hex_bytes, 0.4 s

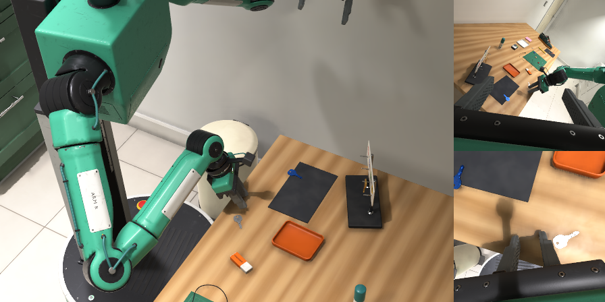R -32 1448 1262, 40 91 -3, -9 1 -100, 31. L 193 1106 1590, -22 30 -93, -93 -36 10, 110. Camera 1473, -4 71 70, 100 5 0

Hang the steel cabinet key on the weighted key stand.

81988879F6A4809ADCB89800800800800800800000
